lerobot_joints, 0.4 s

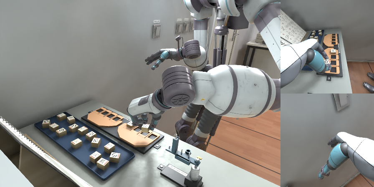R joints -9 11 -54 137 -75 -107 133, 335 -85 145, 82 -3 -58, -4 -100 0, 119, tips 21 -14 152, 30 130 154, 6 130 155. L joints 4 54 3 100 86 -72 -19, 501 440 73, -24 -28 -93, -86 51 7, 8, tips 22 -39 153, 23 -79 155, 9 -55 79. Torso joints 568. Base. Camera 684 1030 474, -23 -88 -41, -97 23 4
{"right_j1.pos": -9.0, "right_j2.pos": 11.5, "right_j3.pos": -53.6, "right_j4.pos": 137.3, "right_j5.pos": -74.7, "right_j6.pos": -107.1, "right_j7.pos": 133.4, "right_grip.pos": 100, "right_thumb_x.pos": 21.3, "right_thumb_y.pos": -13.6, "right_thumb_z.pos": 151.9, "right_index_x.pos": 29.9, "right_index_y.pos": 129.6, "right_index_z.pos": 153.6, "right_middle_x.pos": 5.8, "right_middle_y.pos": 130.3, "right_middle_z.pos": 154.5, "left_j1.pos": 3.7, "left_j2.pos": 54.0, "left_j3.pos": 3.4, "left_j4.pos": 100.4, "left_j5.pos": 85.5, "left_j6.pos": -72.3, "left_j7.pos": -19.5, "left_grip.pos": 6, "left_thumb_x.pos": 21.7, "left_thumb_y.pos": -39.1, "left_thumb_z.pos": 153.0, "left_index_x.pos": 23.3, "left_index_y.pos": -78.9, "left_index_z.pos": 154.5, "left_middle_x.pos": 8.9, "left_middle_y.pos": -55.4, "left_middle_z.pos": 78.6, "t1.pos": 567.5, "forward.pos": 0.0, "left.pos": 0.0, "turn_left.pos": 0.0}

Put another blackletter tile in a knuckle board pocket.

{"right_j1.pos": -9.0, "right_j2.pos": 11.5, "right_j3.pos": -53.6, "right_j4.pos": 137.3, "right_j5.pos": -74.7, "right_j6.pos": -107.1, "right_j7.pos": 133.4, "right_grip.pos": 100, "right_thumb_x.pos": 21.2, "right_thumb_y.pos": -13.5, "right_thumb_z.pos": 151.9, "right_index_x.pos": 30.0, "right_index_y.pos": 129.5, "right_index_z.pos": 153.6, "right_middle_x.pos": 5.7, "right_middle_y.pos": 130.2, "right_middle_z.pos": 154.5, "left_j1.pos": 7.1, "left_j2.pos": 55.1, "left_j3.pos": -1.1, "left_j4.pos": 98.2, "left_j5.pos": 90.2, "left_j6.pos": -79.7, "left_j7.pos": -33.3, "left_grip.pos": 0, "left_thumb_x.pos": 22.5, "left_thumb_y.pos": -47.2, "left_thumb_z.pos": 151.0, "left_index_x.pos": 24.4, "left_index_y.pos": -69.9, "left_index_z.pos": 152.3, "left_middle_x.pos": 8.9, "left_middle_y.pos": -55.4, "left_middle_z.pos": 78.5, "t1.pos": 567.5, "forward.pos": 0.1, "left.pos": 0.0, "turn_left.pos": 0.0}
